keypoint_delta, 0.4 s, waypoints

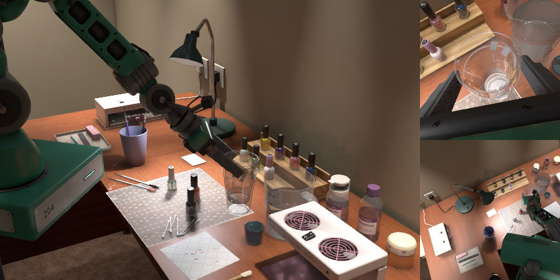R 53 572 1149, 70 71 10, 13 0 -99, 89. Camera 713, -1 40 91, 100 1 0

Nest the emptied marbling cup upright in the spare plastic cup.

R500500500497499521503499478
